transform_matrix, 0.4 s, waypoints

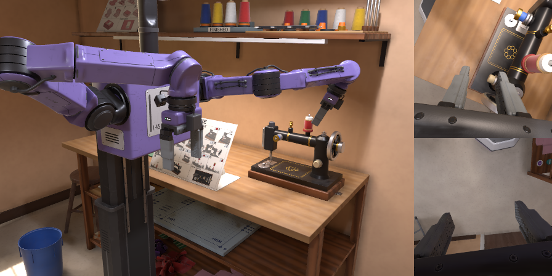R 368 -211 1154, 0 0 -100, 0 100 0, 94. L 447 502 1122, -42 -8 -90, -21 98 1, 42. Base. Camera 887 -813 1445, -57 77 -29, 80 60 1
right matrix: -1.000 -0.002 0.001 0.368 -0.002 1.000 -0.001 -0.211 -0.001 -0.001 -1.000 1.154; gripper: 0.094
left matrix: -0.885 -0.207 -0.417 0.447 -0.190 0.978 -0.083 0.502 0.425 0.005 -0.905 1.122; gripper: 0.042
base: 0.000 0.000 0.000

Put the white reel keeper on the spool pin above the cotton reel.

right matrix: -1.000 -0.002 0.001 0.368 -0.002 1.000 -0.001 -0.210 -0.001 -0.001 -1.000 1.154
left matrix: -0.886 -0.209 -0.415 0.455 -0.190 0.978 -0.087 0.491 0.424 0.002 -0.906 1.118
